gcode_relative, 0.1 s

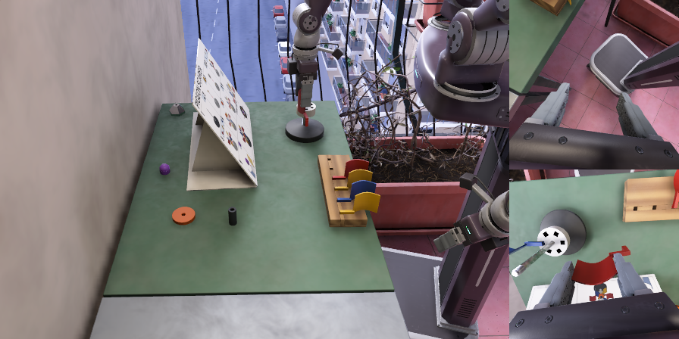R 432 -6 171, -1 1 -100, -38 92 1, 59. L 28 376 83, 28 -40 -87, -82 -57 0, 74. Base. Camera 261 1124 781, 21 -76 -61, -97 -26 -1

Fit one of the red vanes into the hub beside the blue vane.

T1 G91 G1 X15.9 Y-19.9 Z0.5 A0.1 B0.0 C10.0 S55.4
